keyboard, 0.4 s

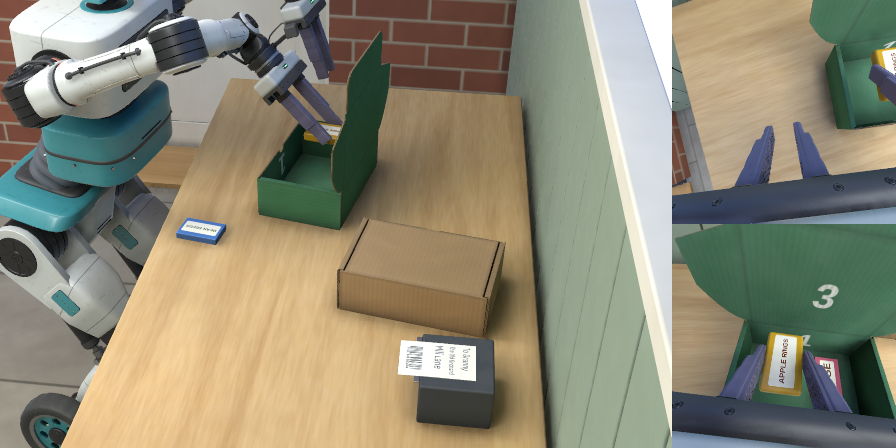R -2 977 1752, 68 69 -24, -33 0 -94, 55. L -12 947 1964, 33 94 -11, -31 0 -95, 30. Base. Camera 1869, 1 57 82, 100 -1 0

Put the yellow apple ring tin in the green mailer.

R> d4 f74 w6 q1 x3
